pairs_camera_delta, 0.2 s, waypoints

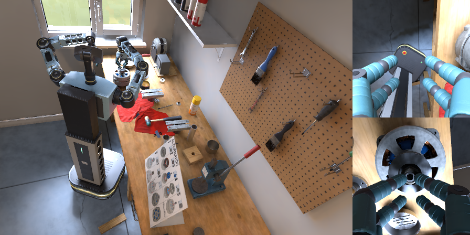R -455 -435 1820, -19 66 72, -98 -4 -21, 9, tips 18 -13 129, 19 12 129, -19 15 130, -19 -15 130. L -652 -425 1713, -20 65 74, 94 -9 33, 36, tips 19 26 131, 19 -26 131, -19 -26 131, -19 25 131. Base. Camera 1281, 19 -66 -72

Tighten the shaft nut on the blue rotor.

R: position x=+12 y=+6 z=+2 rotation rx=-7.5 ry=+26.3 rz=+28.5 grip=+7 thumb thumb_x=+1 thumb_y=-3 thumb_z=+2 index index_x=+0 index_y=+4 index_z=+1 middle middle_x=+0 middle_y=+0 middle_z=+0 ring ring_x=+0 ring_y=+0 ring_z=+0 | L: position x=+0 y=+0 z=+0 rotation rx=+0.0 ry=-0.1 rz=+0.1 grip=-1 index index_x=+0 index_y=+0 index_z=+0 middle middle_x=+0 middle_y=+0 middle_z=+0 ring ring_x=+0 ring_y=-1 ring_z=-1 | base forward=+0 left=+0 turn_left=+0.0
